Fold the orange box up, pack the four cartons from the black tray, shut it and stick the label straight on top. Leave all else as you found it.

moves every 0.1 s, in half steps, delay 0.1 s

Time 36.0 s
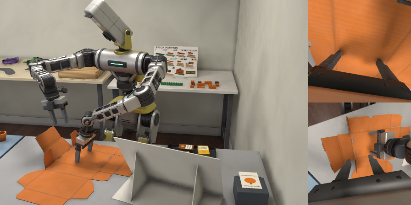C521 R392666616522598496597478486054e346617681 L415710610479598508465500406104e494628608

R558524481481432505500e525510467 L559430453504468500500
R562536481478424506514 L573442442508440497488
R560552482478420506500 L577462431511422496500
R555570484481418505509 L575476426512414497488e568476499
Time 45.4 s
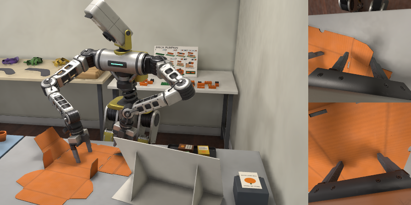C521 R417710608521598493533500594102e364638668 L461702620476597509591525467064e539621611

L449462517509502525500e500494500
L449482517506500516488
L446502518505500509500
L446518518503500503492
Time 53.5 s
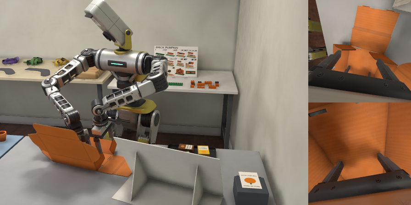C521 R417710608521597492533500594102e364638668 L447688600507598520466521409106e508611604

L509544508496500500500e506506501
L503536493
L499532482508500497490
L497534477
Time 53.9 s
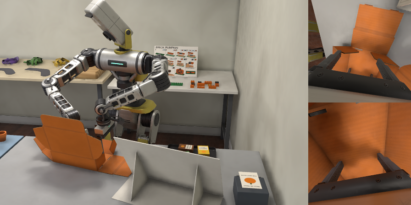C521 R417710608521597492533500594101e364638668 L447691603505599514465515407106e510610604

L496536479508500497482
L493540471497500501500
L493538475488502503482
L495542472480502507500
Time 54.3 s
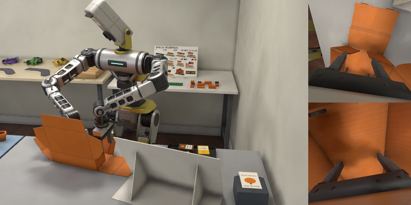C521 R417710608521597492533500594101e364638668 L446692598505599512465513407059e509611604

L494536478479500508481
L497536481487500505500
L498524490
hold
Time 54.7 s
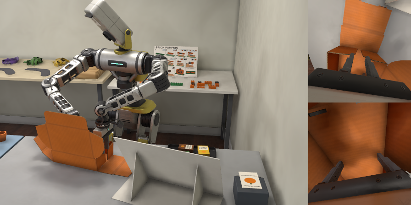C521 R417710608521597492533500594101e364638668 L445694596500600499465500406033e510611604

L499524493502502501500
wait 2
R490482502
R479438504500500500490
R464396498500504500500
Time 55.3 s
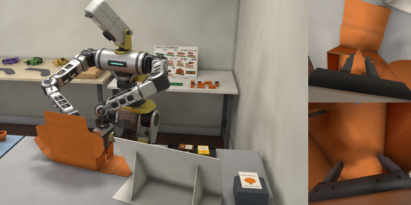C521 R417709609521598493533499594102e363637668 L445694595500600499465499406033e510611604

R450388505504514500478 L503524497
R428404515511542500500
R408428526515572500486e442452549
R397444532520586500500
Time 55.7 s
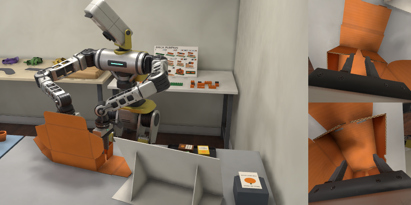C521 R406687611520598493547497588078e353626673 L445694595500600499465499407033e510611604

R390458533520586498487
R381482534519584495500
R374502535517582492494
R372514534515582491500
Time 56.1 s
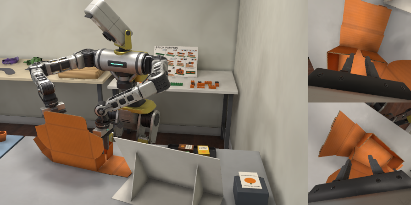C521 R382677619517598494590487542051e342620687 L445694595500600499464499407033e510611604

R376520532515580489495e474496565
R396538525513570484500
R421558516508556477497
R467574506500532470500
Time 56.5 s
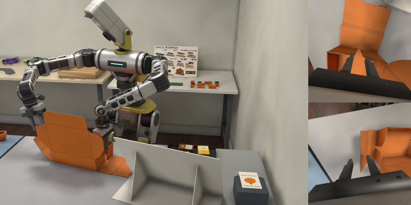C521 R356682626523597492596476483040e336621701 L445694595500600499464499407034e510611604

R507572494493512471500
R532530486494502482500
R545480482498498495503
R566450474
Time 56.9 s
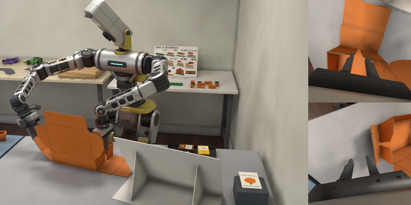C521 R355694627540591486586458470037e337628704 L445694595500600499464499407033e510611604

R587446470e504480471
R600460464
R603480463500500500506
R588504468
